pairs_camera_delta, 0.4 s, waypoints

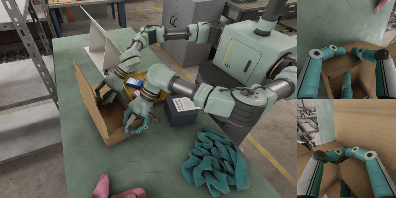R -221 12 797, -59 78 20, 77 48 42, 1, tips 0 -9 144, 5 1 142, -11 1 145. L -76 120 665, -46 83 30, -30 17 -94, 18, tips 0 20 142, 13 -3 140, -16 -8 140. Base. Camera 1460, 3 -71 -71

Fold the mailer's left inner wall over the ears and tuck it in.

R: position x=-1 y=+10 z=+8 rotation rx=+0.0 ry=-0.5 rz=+1.4 grip=-1 thumb thumb_x=+0 thumb_y=+10 thumb_z=-6 index index_x=-11 index_y=-4 index_z=-7 middle middle_x=+16 middle_y=-4 middle_z=-9 | L: position x=-1 y=+5 z=+6 rotation rx=+0.6 ry=-0.4 rz=+1.5 grip=+16 thumb thumb_x=+0 thumb_y=+8 thumb_z=+4 index index_x=+7 index_y=-9 index_z=+7 middle middle_x=-8 middle_y=-6 middle_z=+6 | base forward=+0 left=+0 turn_left=+0.0
